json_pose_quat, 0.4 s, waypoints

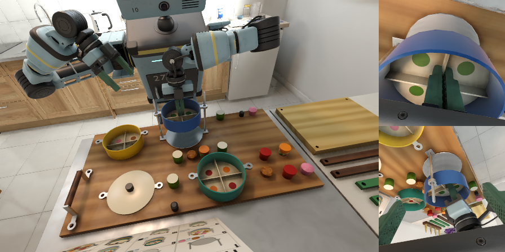R 353 -184 1137, 16 49 -86, -95 31 0, 110. L 398 0 983, 16 0 -99, 1 100 0, 3. Base. Camera 973 -30 1410, -75 8 -66, 16 98 -7
{"right": {"position": [0.353, -0.184, 1.137], "rotation": [0.218, -0.567, 0.778, 0.158], "gripper": 0.110}, "left": {"position": [0.398, 0.000, 0.983], "rotation": [0.082, 0.005, 0.997, -0.001], "gripper": 0.003}, "base": [0.000, 0.000, 0.000]}

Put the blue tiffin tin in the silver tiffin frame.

{"left": {"position": [0.398, -0.001, 0.920], "rotation": [0.084, 0.006, 0.996, -0.003], "gripper": 0.000}}
